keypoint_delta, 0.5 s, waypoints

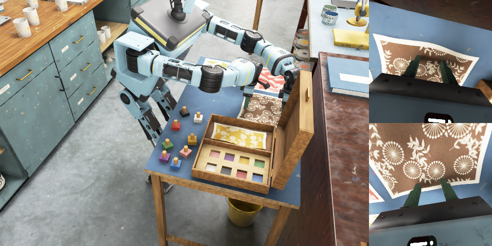R 331 973 1233, 0 100 0, -31 0 -95, 50. L 509 975 1167, -1 100 0, -32 0 -95, 50. Base. Camera 996, 0 67 74, 100 0 0

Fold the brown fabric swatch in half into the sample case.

R500507499 L499507500503501500503500500 B500500500
